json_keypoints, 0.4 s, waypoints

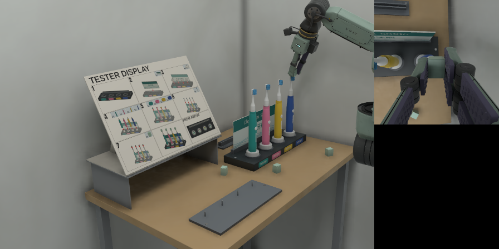R 649 -301 1147, 41 -20 -89, -3 -98 21, 18. Base. Camera -83 1053 1442, 66 -69 -31, -73 -68 -4
{"arm": {"points": [599.1, -277.4, 1253.2, 649.2, -283.0, 1142.6, 648.0, -319.9, 1150.4]}, "base": [0.0, 0.0, 0.000]}

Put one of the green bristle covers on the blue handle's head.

{"arm": {"points": [603.7, -281.9, 1250.5, 653.6, -295.4, 1141.7, 653.1, -315.0, 1145.7]}, "base": [0.2, -0.3, 0.000]}
